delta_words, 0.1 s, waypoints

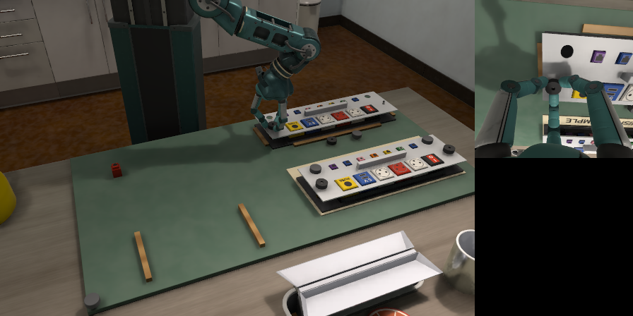R 95 643 998, 0 100 -1, 100 0 -9, 21, tips 0 -20 151, 16 9 151, -17 10 151. Base. Camera 1457, 0 61 79, 100 1 0

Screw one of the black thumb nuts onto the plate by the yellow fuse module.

R left 1 up 1 tipaway 1 cw 43 tipright 1 close 14t500511495i486492492m515492493 B500500499
